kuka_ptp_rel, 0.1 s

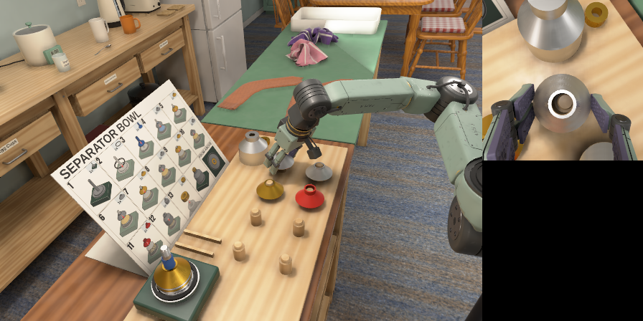R joints 84 97 -73 123 -98 92 -112, 672 -193 54, 37 -21 -91, -48 -87 0, 70. Torso joints 591. Base. Camera 418 532 648, 37 -70 -61, -91 -40 -9

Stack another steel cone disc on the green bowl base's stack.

PTP_REL {A1 -1.75, A2 1.11, A3 1.51, A4 -0.27, A5 1.84, A6 0.37, A7 -0.66}
GRIP(62.8)
